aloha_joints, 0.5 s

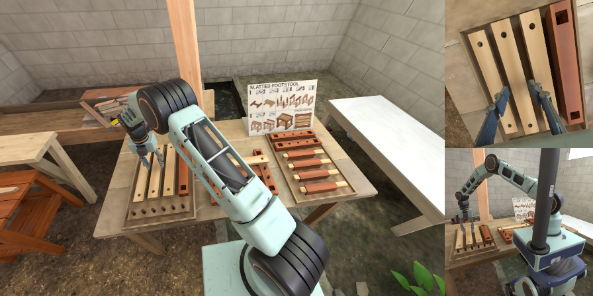R joints -35 58 5 71 -6 51 42, 518 381 791, 1 0 -100, 0 -100 0, 53. Torso joints 324. Base. Camera -3 124 1457, 65 -10 -75, -15 -99 0
[-0.612, 1.010, 0.094, 1.235, -0.108, 0.898, 0.730, 0.39, 0.324, 0.000, 0.000, 0.000]

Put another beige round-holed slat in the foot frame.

[-0.616, 1.039, 0.088, 1.233, -0.110, 0.867, 0.735, 0.39, 0.324, 0.000, 0.000, 0.000]
